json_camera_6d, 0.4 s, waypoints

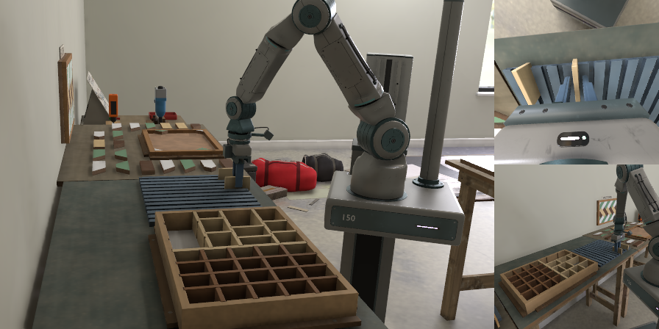R -29 51 1611, -5 96 27, 26 27 -93, 22. Base. Camera 502, 5 -96 -26
{"arm": {"position": [-0.029, 0.051, 1.611], "rotation": [0.965, -0.023, 0.261, 0.257, 0.270, -0.928], "gripper": 0.022}, "base": [0.000, 0.000, 0.000]}

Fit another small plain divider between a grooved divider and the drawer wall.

{"arm": {"position": [-0.029, 0.051, 1.611], "rotation": [0.965, -0.023, 0.261, 0.258, 0.270, -0.928], "gripper": 0.000}, "base": [0.000, 0.000, 0.000]}
